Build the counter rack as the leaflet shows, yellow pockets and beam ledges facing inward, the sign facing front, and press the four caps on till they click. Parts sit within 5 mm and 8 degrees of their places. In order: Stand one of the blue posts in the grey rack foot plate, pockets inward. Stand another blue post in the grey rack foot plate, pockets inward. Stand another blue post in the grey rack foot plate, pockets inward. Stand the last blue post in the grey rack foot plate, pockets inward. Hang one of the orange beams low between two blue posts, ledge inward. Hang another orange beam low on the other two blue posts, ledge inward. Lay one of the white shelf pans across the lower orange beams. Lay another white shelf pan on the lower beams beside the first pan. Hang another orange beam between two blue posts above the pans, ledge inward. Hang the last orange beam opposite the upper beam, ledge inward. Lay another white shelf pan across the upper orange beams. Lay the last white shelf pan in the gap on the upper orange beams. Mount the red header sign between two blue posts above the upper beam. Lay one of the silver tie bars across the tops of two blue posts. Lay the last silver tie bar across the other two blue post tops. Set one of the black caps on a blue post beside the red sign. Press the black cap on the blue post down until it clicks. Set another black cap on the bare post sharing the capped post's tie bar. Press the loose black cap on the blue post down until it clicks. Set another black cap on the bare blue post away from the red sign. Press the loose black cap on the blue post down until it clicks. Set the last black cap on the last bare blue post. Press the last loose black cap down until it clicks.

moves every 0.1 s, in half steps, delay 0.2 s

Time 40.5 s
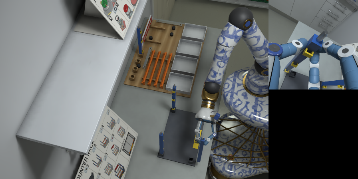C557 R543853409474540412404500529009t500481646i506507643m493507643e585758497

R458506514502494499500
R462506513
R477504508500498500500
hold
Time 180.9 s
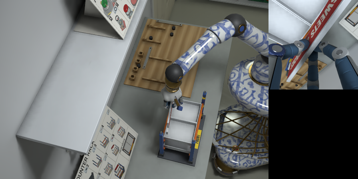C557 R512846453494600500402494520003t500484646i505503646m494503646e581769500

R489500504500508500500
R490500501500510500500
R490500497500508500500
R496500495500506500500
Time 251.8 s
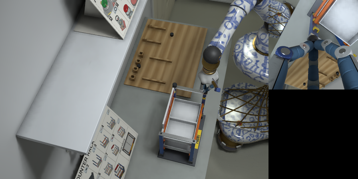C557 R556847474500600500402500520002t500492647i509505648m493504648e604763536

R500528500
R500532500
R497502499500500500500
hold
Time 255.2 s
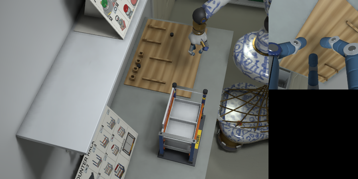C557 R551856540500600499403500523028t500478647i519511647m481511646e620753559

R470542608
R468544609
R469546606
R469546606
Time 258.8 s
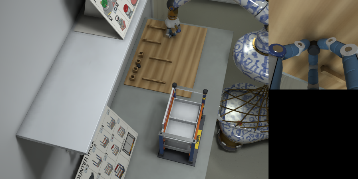C557 R528915623500600500402500517016t500485647i514508646m486508646e588801602

R500482500i489493494e508490504
R502470499e511482502
R502464499e510478499
R499468498
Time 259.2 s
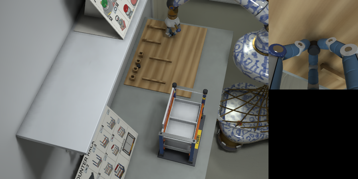C557 R528914623500600500402500517016t500485647i514508646m486508646e588800602

hold
R500496500
hold
hold
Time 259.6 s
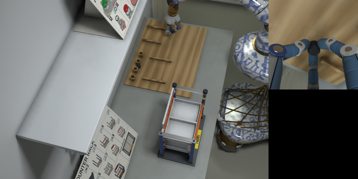C557 R528908623499600500402499517016t500485647i514508646m486508646e590796602

B500501500
B500508500
B500519500
B501530500
B501539500
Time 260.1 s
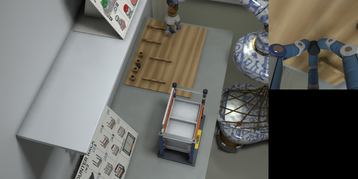C557 R528908622499600499402500517016t500485647i514508646m486508646e590796601

B501546500
B500550500
B501551501
B501548501
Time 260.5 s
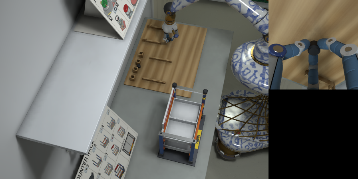C557 R523908606499600499402500517016t500485647i514508646m486508646e585796585

B501543500
B500536500
B500526500
B500514500
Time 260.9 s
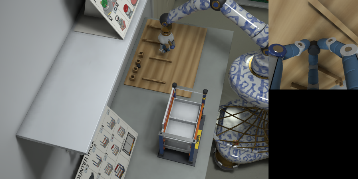C557 R516908584500600500402500517016t500485647i514508646m486508646e578796565

hold
hold
hold
hold
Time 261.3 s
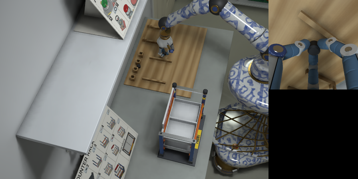C557 R514908579500600500402500517016t500485647i514508646m486508646e576796558

R504486480
R511468458
R516450431
R519438413500502500500
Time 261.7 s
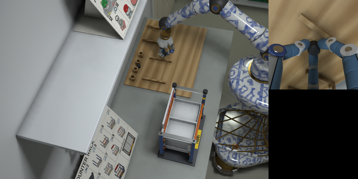C557 R515906577499600500402499517016t500485647i514508646m486508646e576795558

R522430405
R523428403499502498500
R523428401
R523428401499502498500
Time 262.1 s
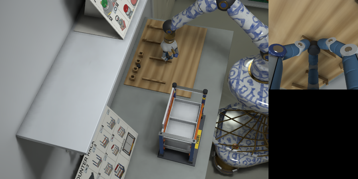C557 R519892558499600500402499518016t500485647i514508646m486508646e581780548

R523428401499504498500
R523428401
R520430400
R522430399499502498500
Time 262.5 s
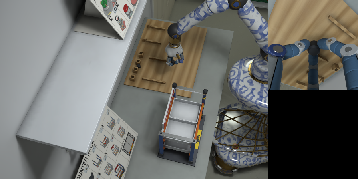C557 R524877537499600501402499520016t500485647i514508646m486508646e588766535

R521432397499504498500
R519434396
R516438395499502496500
R516440393499504498500
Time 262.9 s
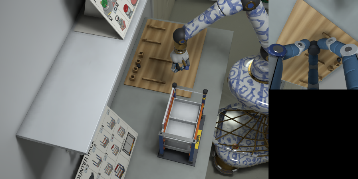C557 R529862515499600501403499522016t500485647i514508646m486508646e597758524

R513444392
R514448389499504498500
R512454388
R509460387499502498500
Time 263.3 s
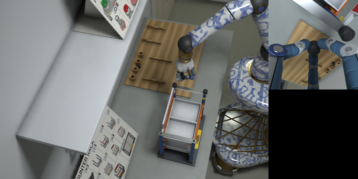C557 R532849492500600501403500524016t500485647i514508646m486508646e602754515

R508464383497504499500
R505470382497504499500e472516467
R505474382499504498500e464522464
R505478382
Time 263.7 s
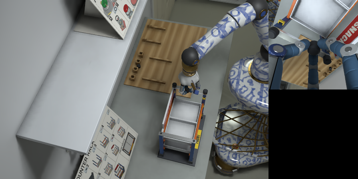C557 R534841466501600501404501527016t500485647i514508646m486508646e601755507

R505484380500504500500
R504490378
R504500378498504501500
R504510382498506501500
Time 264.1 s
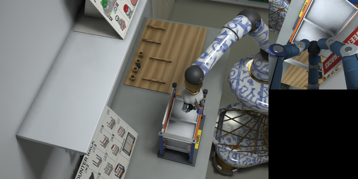C557 R535837444502600502404502530016t500485647i514508646m486508646e593761497

R504526395500506500500
R504544414500506500500i490492495m511497495
R502550446
R500544477
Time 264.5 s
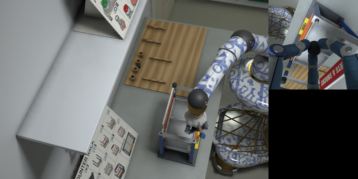C557 R536840416503600503406502534016t500486646i515508646m486507646e586772480

R501524496
R500508500i488494494m508496496
hold
hold
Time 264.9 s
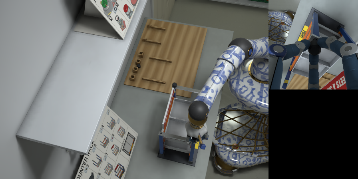C557 R536848411503600503406502535016t500486646i516507647m487509645e584778474

R501502502497500499500
R501506502496500499500
R501508502496500501500
R500508500t501508496i487494493m508496496
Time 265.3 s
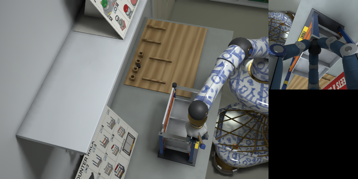C557 R536849411503600501406502535016t500486646i516508647m487508645e584778475

R500508500498500501500
R500510500
R501510502
R501510502
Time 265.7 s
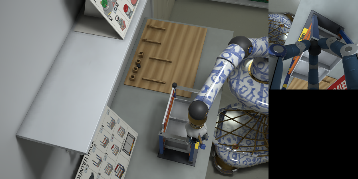C557 R536851411502600499406502535016t500486646i515509647m487508646e584777476

R500506500
R500502500
hold
Rt501507497m509497496
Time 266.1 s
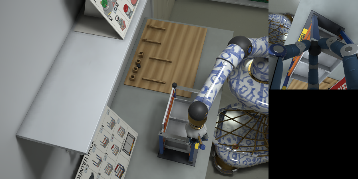C557 R536852411502600499406502535016t500486646i515509647m486508646e583777476

hold
Rt500503498i493496497m505498498
Rt500500499i499500500m500499500
Rt500499500i501500500m499500500
Rt500499500i501501500m499501500
Rt500498500i502501500m498502500
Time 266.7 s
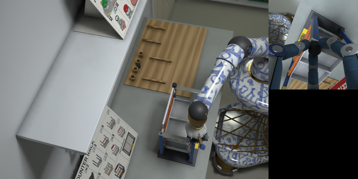C557 R536852411502600499406502534018t500485646i516509647m486508646e583777476

Rt500497500i502501500m498502500
Rt500494500i503502499m496503500
Ri502501499m497502500
Rm498501501
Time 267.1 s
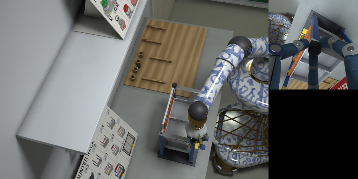C557 R536852411502600499406502534023t500482646i518511647m484510646e583777476

hold
R501498502
R501494502t500499501
R500488500
R502488499
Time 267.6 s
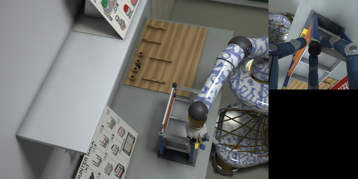C557 R536852411502600499406502534029t500478646i520511646m481511647e583777476

R502488499
R500488500
R500490500t500506500i496498500m505497500
R500490500501500502500
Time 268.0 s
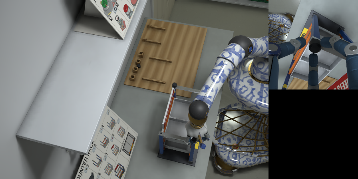C557 R537850411502600499406502534029t500477647i520511646m481511647e584776476

R498488501t500506500m505497500
R498488501501500504500t500506499i496498500m505497499
R498492501t500506500m505497500
Rt500505500i496498500m504497500
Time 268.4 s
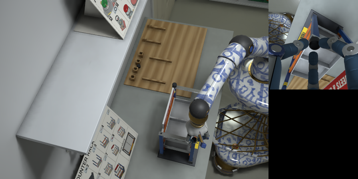C557 R536848411501600500406501534020t500483647i517510646m485509647e584776476

R498500501t500505500i496498500m504497500
R498504501t500505500i496497500m505497500
R500508500t500505500i496497500m505497500
R500510500t500505500i496497500m505497500
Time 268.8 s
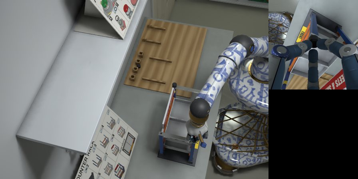C557 R536847411500600500406500534008t500490647i513508647m490505647e585776476

R500512500t500501499i498499500m501499499
R500516500t500504497i496498497m506496496
R500522500t500507496i493496495m509495494
R500524500502500499500t500507497
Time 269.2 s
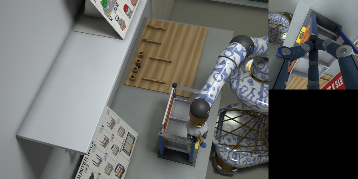C557 R536847411500600500406500534003t500493648i510506647m493505648e585776476

R500526500
R497532499
R497536499
R497502497500500500500
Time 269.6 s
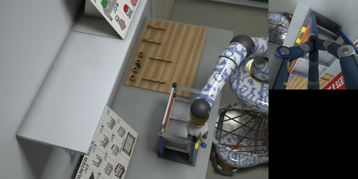C557 R536848411499600500406499535003t500493647i511506646m493505647e585776476

R497502499502500499500
hold
Ri495497498m507494496
hold
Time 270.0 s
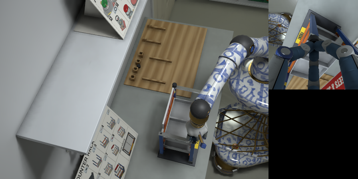C557 R536848411499600500406499535000t500494646i508505645m494505646e585776476

hold
R501486502
R501470502
R506460504t500506497i494497497m508494495
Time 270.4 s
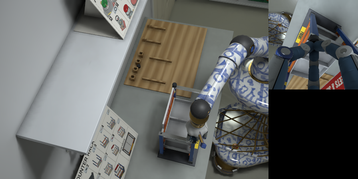C557 R536847411499600500406499535000t500494646i508505645m494505646e585776475

R509464507t500507496i493496496m509493494
R506478506t500508496i492495496m510493494
Rt500508495i491495495m511492493
hold
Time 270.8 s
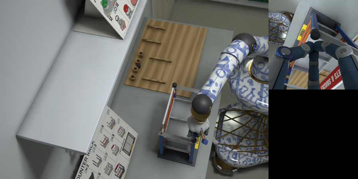C557 R537840412499600500406499535000t500494646i507504645m494505646e587773476

hold
R512490515t500506497i494496496m508494495
R522480533499504498500t500494499i503502499m497501498
R524474562500510500500t500482500i514508501m485508500
R519478585501516502500t500479501i517510502m481511501
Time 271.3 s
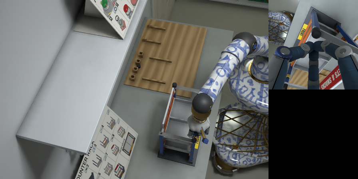C557 R538839413499600500406499535000t500494646i507504645m495504646e588771478

R506488604501520502500t500484501
R495498614503522501500m492504501
R483506616503522501500t500498500m497501500
R478512613501520504500
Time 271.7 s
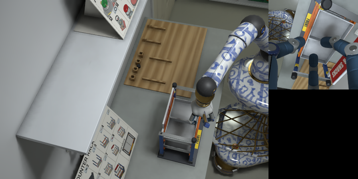C557 R542835427498600500410498543031t500476647i520511646m481512646e597760490

R475514612501520504500
R475514612501520502500
R474518613501520502500
R471520612501520504500
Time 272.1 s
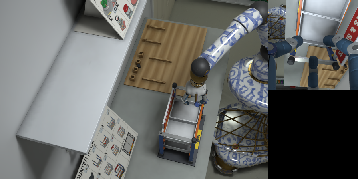C557 R537837455496600501419496558041t500472647i525514647m476514647e604754501

R466522609501520504500
R463526606501520504500
R460532605501518504500
R457534602501518504500
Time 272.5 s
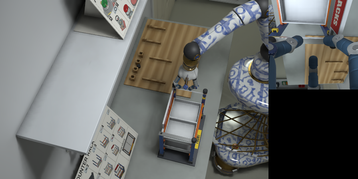C557 R531842479494600501429495570041t500472647i525514647m476514647e606752507

R452540599501518504500
R448544594501516504500
R445546591499516504500
R444548589499516504500e447532537
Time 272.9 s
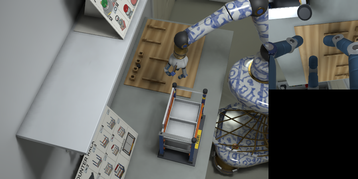C557 R521849502492600503439493579041t500472647i525514647m476514647e600755513

R444552587501514504500
R440554584501514504500
R439554580499514504500
R441556580499514504500
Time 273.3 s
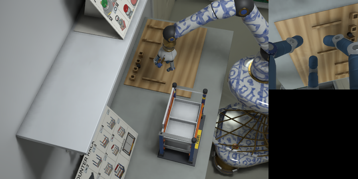C557 R509860522491599503449492586041t500472647i525514647m476514647e589762520

R441560580499514504500
R440564576499514504500
R439566574499514504500
R440570572499514504500
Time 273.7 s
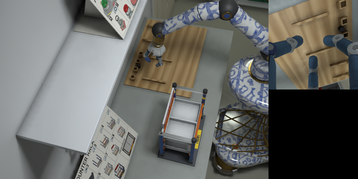C557 R497872539489599504459492591041t500472647i525514647m476514647e576775528

R443576567499514504500
R447580561500514506500
R457580547500512506500
R468576530499510504500
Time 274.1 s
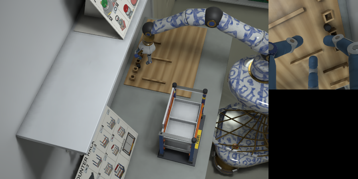C557 R484888555488599504469492595041t500472647i525514647m476514647e565795535

R479564514
R489550504501502502500
R494526500
R497508499
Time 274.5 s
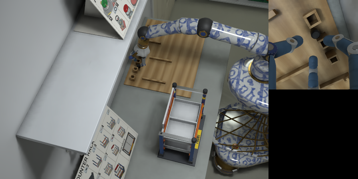C557 R477904563487599504476493597041t500472647i525514647m476514647e559815539

hold
hold
hold
hold
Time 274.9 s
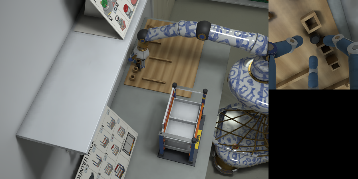C557 R476908563486599505476492597041t500472647i525514647m476514647e559818538

R498514501501500502500
R494528502
R494534502
R500532500t500503500i497498500m503498500
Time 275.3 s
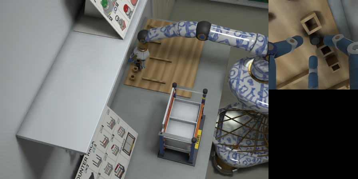C557 R476909563485599505476492597041t500472647i525514647m476514647e558818538

R500520500t500505500i495497500m505497500
R500508500t500505500i495497500
Rt500505500i495497500m505497500
R501502502t500505500i495497500m505497500
